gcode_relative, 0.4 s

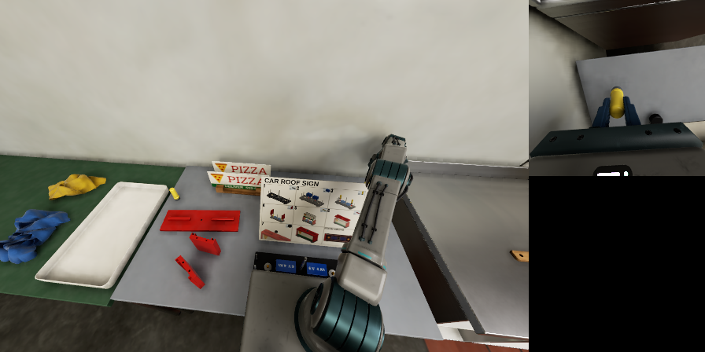R 696 -330 93, 0 1 -100, -100 1 0, 22. Base. Camera 3 158 782, 68 8 -73, 11 -99 0

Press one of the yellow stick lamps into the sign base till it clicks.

G91 G1 X-36.8 Y44.6 Z86.1 A-0.2 B0.0 C3.2 S0.0
